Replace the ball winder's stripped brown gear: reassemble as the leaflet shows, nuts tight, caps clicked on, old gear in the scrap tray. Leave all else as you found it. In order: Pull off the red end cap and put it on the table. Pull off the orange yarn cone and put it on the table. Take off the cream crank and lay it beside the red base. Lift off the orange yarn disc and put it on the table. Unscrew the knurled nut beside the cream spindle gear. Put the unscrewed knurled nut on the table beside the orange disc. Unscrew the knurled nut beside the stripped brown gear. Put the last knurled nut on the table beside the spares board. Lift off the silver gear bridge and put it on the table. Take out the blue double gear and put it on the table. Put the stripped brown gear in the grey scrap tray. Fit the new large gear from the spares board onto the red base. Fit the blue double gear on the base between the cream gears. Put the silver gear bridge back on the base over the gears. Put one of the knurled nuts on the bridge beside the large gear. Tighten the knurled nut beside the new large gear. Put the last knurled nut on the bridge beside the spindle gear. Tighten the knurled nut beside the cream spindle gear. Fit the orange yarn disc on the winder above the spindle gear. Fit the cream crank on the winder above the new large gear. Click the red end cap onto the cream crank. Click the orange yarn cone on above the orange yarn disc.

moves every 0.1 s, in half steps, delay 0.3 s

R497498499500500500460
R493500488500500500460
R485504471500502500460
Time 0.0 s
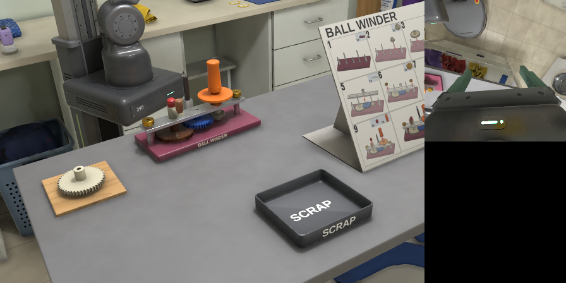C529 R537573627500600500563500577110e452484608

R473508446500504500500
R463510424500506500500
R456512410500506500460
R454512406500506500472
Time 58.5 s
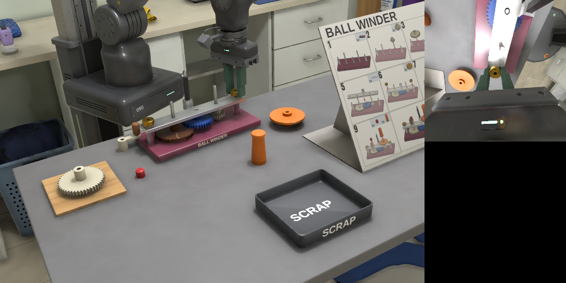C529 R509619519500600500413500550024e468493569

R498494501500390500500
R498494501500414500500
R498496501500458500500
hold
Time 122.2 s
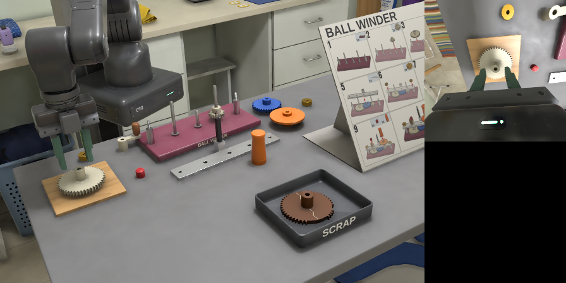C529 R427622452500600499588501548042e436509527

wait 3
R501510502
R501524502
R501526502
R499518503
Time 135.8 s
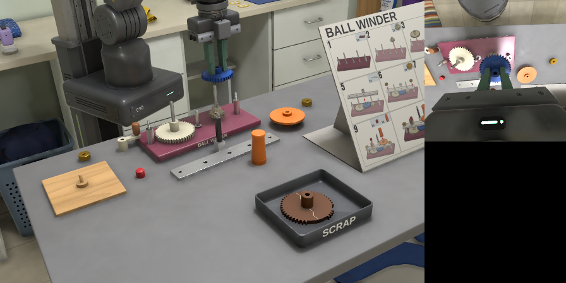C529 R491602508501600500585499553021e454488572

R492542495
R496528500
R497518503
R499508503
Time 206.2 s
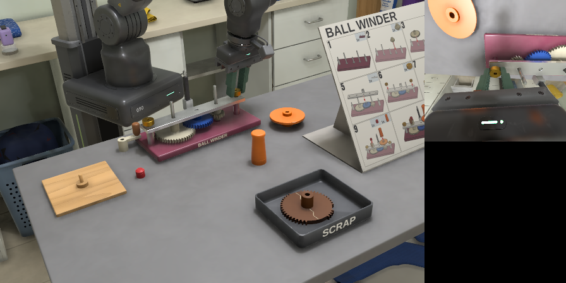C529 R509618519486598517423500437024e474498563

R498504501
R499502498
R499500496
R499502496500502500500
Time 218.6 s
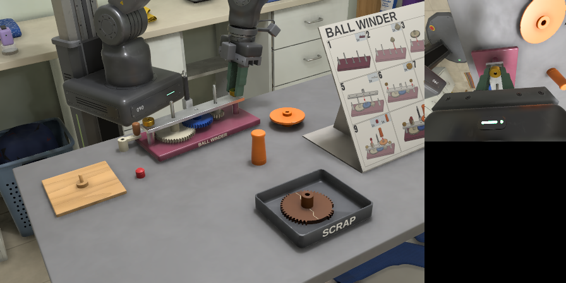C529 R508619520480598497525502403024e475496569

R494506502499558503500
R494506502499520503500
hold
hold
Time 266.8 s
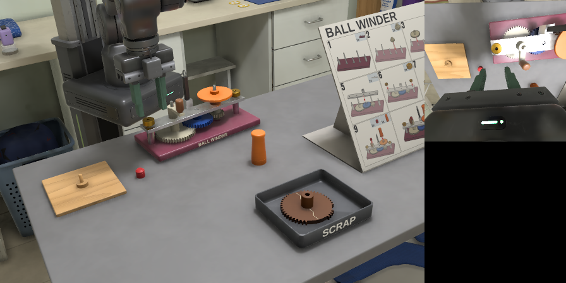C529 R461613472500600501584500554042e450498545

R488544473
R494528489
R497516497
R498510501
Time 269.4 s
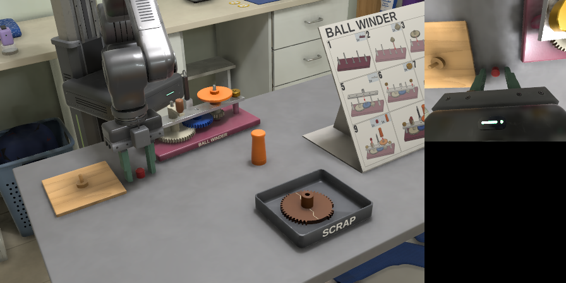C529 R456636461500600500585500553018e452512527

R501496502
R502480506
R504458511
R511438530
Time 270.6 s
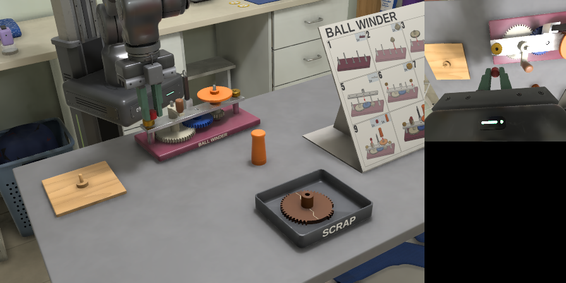C529 R465606481500600500584501554018e449493555

R520514548
R512526527
R504528511
R501520504
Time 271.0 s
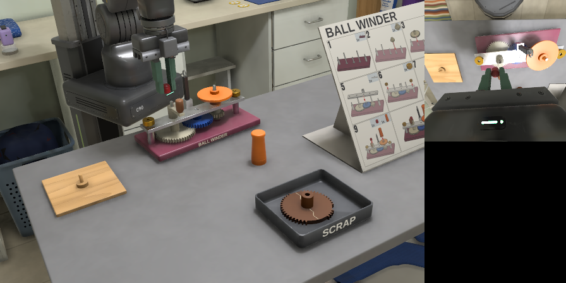C529 R472605496499600499584501555018e449489565

R499512503
hold
hold
hold
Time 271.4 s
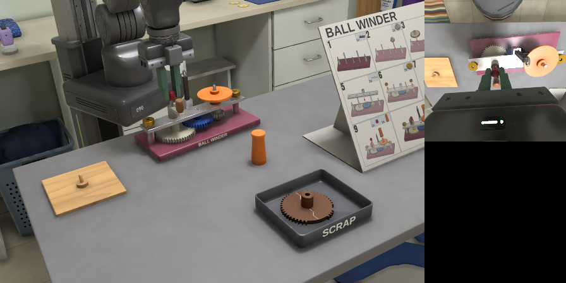C529 R472609496500600500584500555018e450490563

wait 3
R501502502
R501504502
R498508501
R498512501
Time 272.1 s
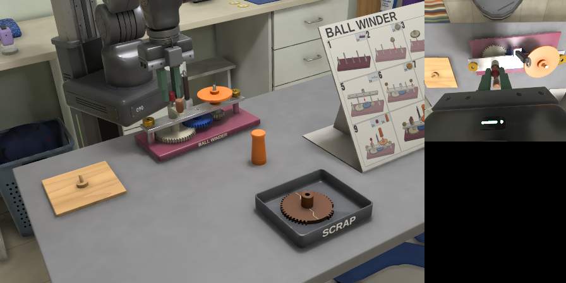C529 R472609496500600500584500555018e451490563

R499514503
R499512503
R501510502
R499508503
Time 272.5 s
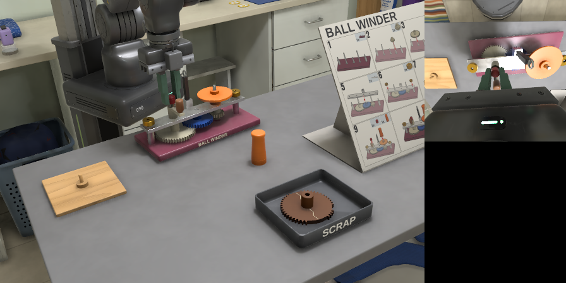C529 R472612496500600500584500555018e451490562

R499510503
hold
R501504502
R501500502
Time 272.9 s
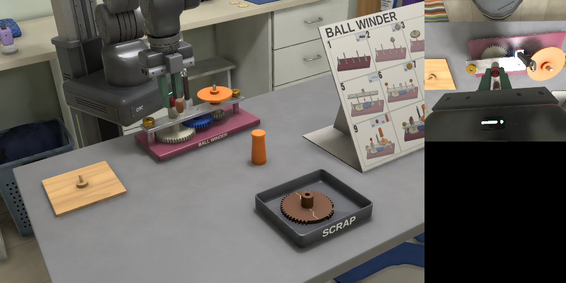C529 R472613496500600500584500555018e452491561

hold
hold
R499500503499500498524
hold
R501500502500500500500
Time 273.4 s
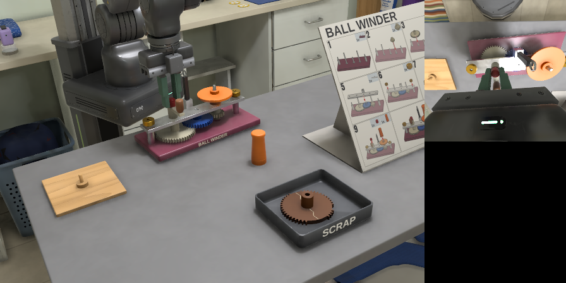C529 R472613496500600500584500555018e452491561

hold
hold
hold
R500488500
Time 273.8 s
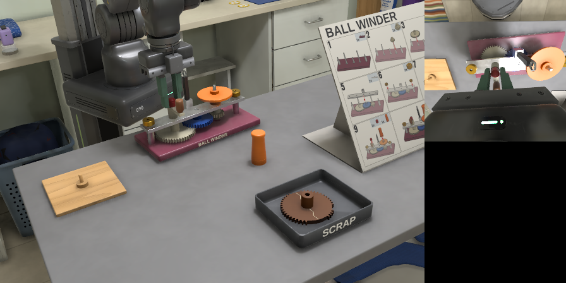C529 R472613496500600500584500555042e452491561

R506474498
R518462491
R535456480
R555464469
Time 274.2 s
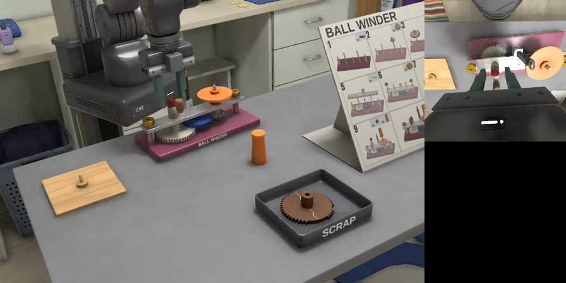C529 R473609496500600500584500555042e451490562

R573480460
R581496455
R585508453500502500500
R584514451
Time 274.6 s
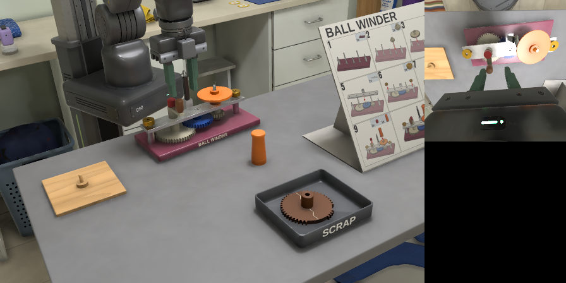C529 R486603488500600500584500555042e455492560

R584516451
R581516455
R578516458499502498500
R565520463
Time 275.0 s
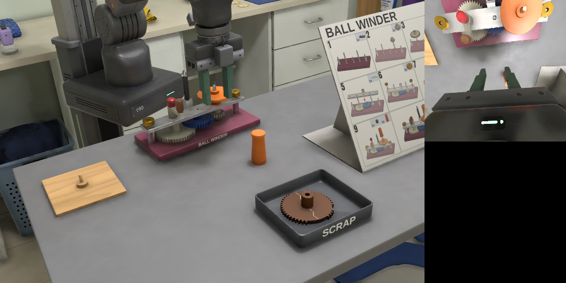C529 R505606476499600500584500554042e467501550

R544530475
R523532487
R509526496
R503518501
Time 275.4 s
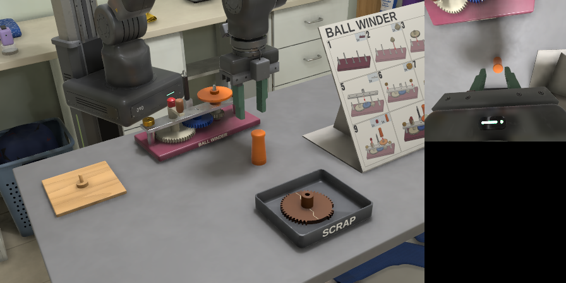C529 R518612469500600500585500553042e477511542

R499514503
R498508501
hold
hold
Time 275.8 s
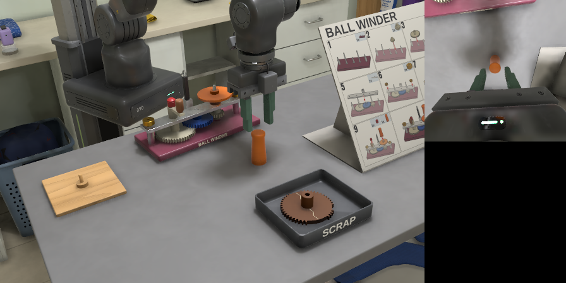C529 R518616468500600500585500553042e479513540

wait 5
R501512502
R501526502
R499536503
R499536503
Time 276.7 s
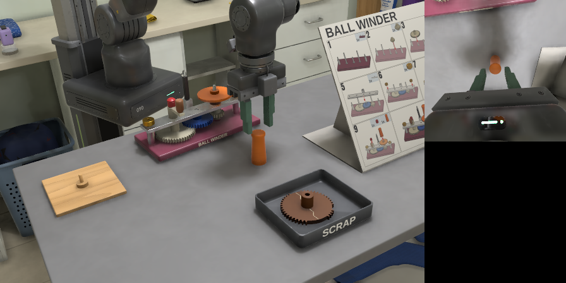C529 R518617468500600500585500553042e479514540

R499530503
R499520503
R499512503
R499506503
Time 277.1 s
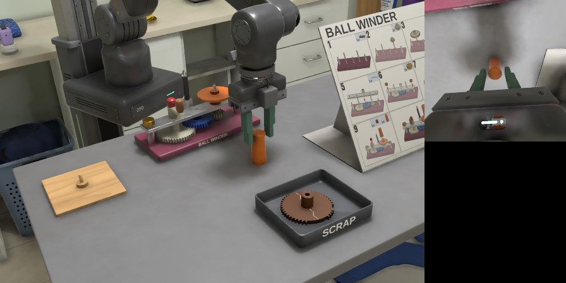C529 R519625468500600500585500553042e481517537

hold
hold
hold
R498498501500500500460
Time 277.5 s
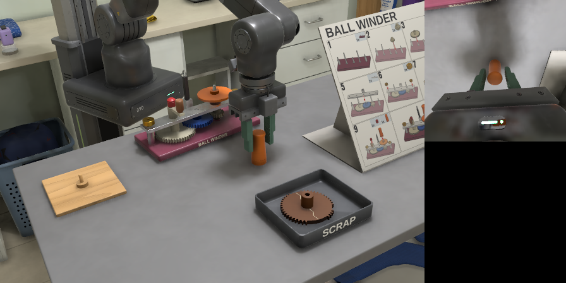C529 R518627468500600500585500553042e481518537

R498498501500500500460
R499500503500500500460
hold
R501498502500500500462
hold
R499488503
R496472506
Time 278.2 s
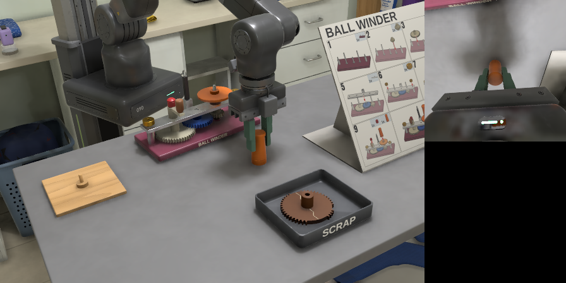C529 R518627468500600500585500553028e481518537

R490456519
R481446539
R469442559
R463440572500498500500
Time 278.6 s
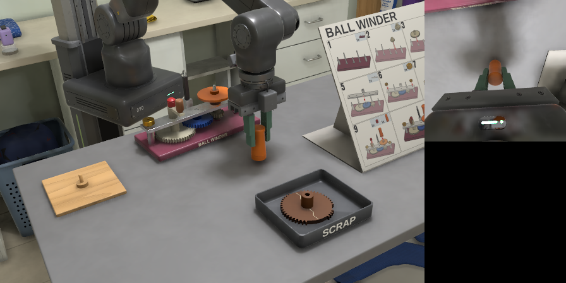C529 R518622470500600500585500553028e479514539

R460442577
R459442579
R458444582501498502500
R456446583
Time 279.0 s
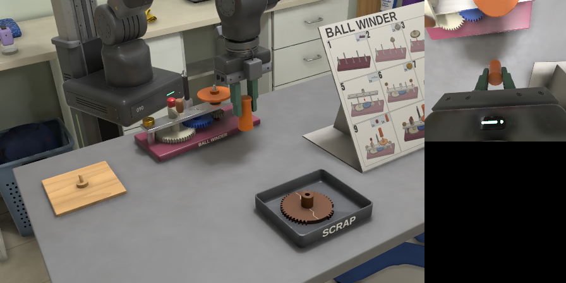C529 R509608486501600499584500554028e471501552

R459450579
R462454574
R467468561
R476490543
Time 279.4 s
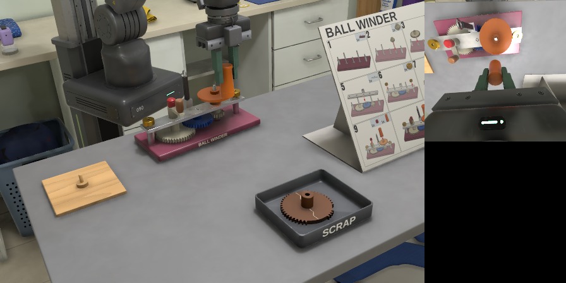C529 R502598502500600499584500555028e459490568

R486510525
R494522513
R498522505
R501516502
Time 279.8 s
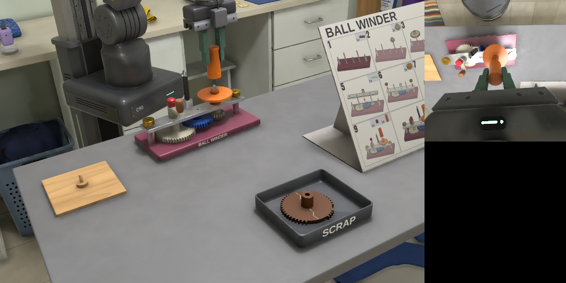C529 R496596512500600500584500555028e452486576

R500508500
hold
hold
hold
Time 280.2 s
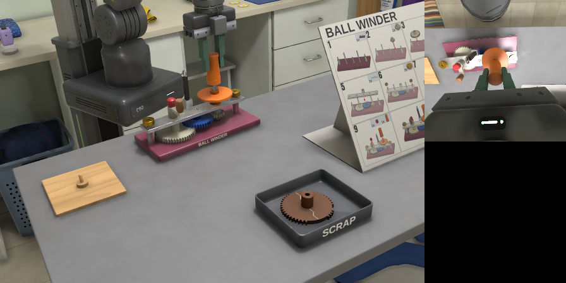C529 R496599512500600500584500555028e454487575

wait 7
R496498501
hold
hold
hold
hold
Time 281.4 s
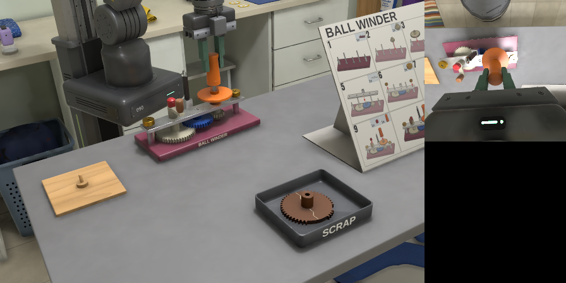C529 R496599512500600500584500555028e453487575

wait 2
R501502502
R501504502
R501508502
R499514503
R499516503
R499514503
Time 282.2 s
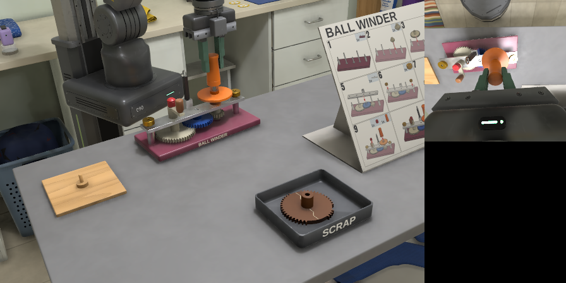C529 R496600512500600500584500555028e454487575

R498510501
R498506501
R498510501
hold
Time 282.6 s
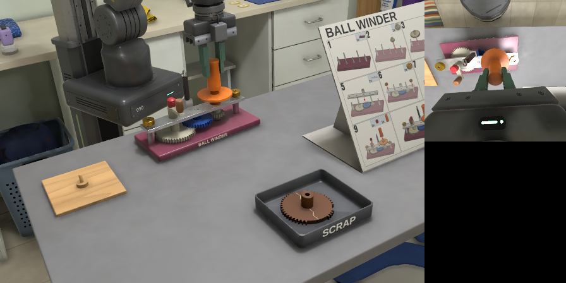C529 R496602512500600500584500555028e455488574

R498506501
R499500503
hold
hold
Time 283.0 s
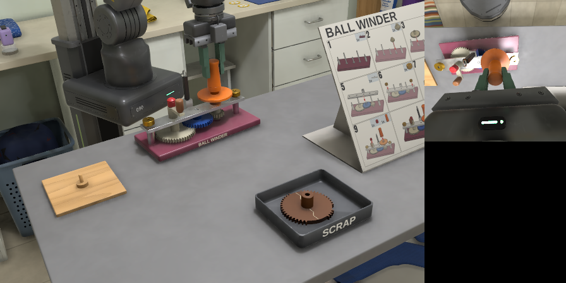C529 R496603512500600500584500555028e455488573

R499500503500500500540
R499500503500500500540
R499500503500500500540
R499500503500500500540
R499500503500500500540
R500498500500500500521
hold
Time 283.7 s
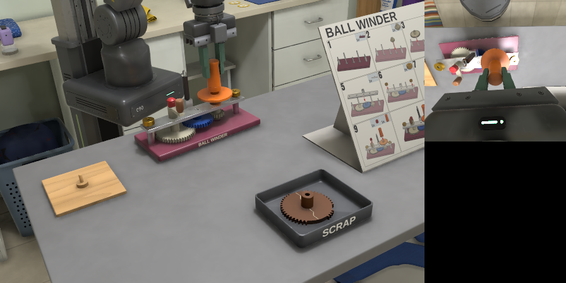C529 R496603512500600500584500555049e455488574

hold
R496492506
R493478511
R487458518
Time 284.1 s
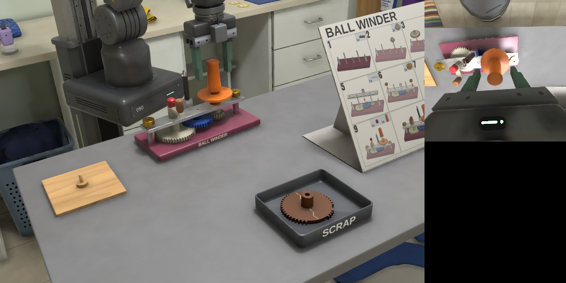C529 R496603512500600500584500555070e455488573

R482436526
R481430529
R482438526
R486454520
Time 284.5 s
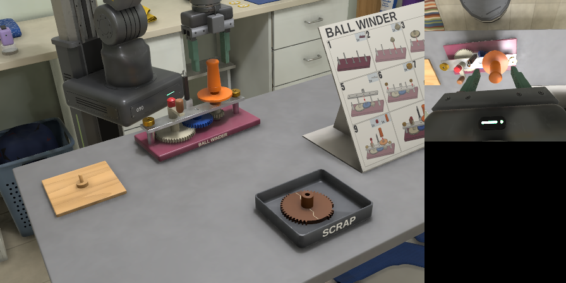C529 R494592517500600500584500555070e449485580

R490468514
R495480508
R497488503
R499492503
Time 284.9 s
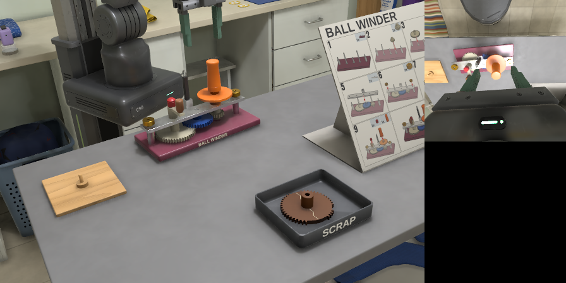C529 R491583521500600500584500555070e442483587

hold
hold
hold
hold
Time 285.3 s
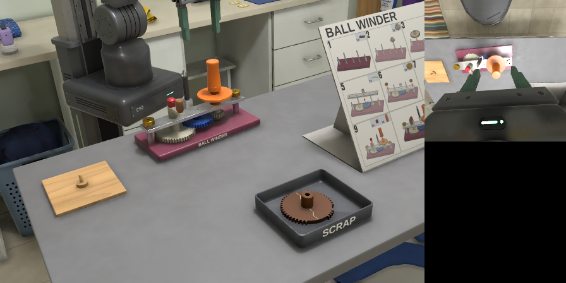C529 R491581521500600500584500555070e441483588

hold
hold
hold
hold
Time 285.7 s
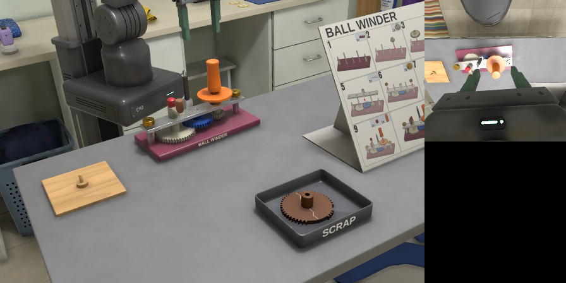C529 R491581521500600500584500555070e441483588

hold
hold
hold
hold
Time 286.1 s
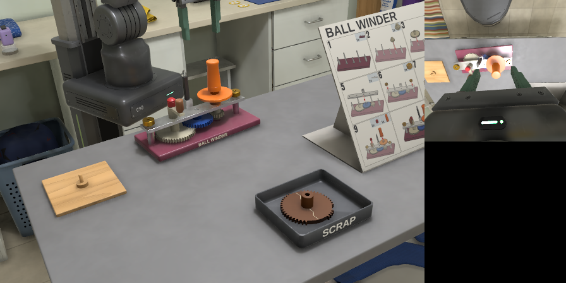C529 R491581521500600500584500555070e441483588

done
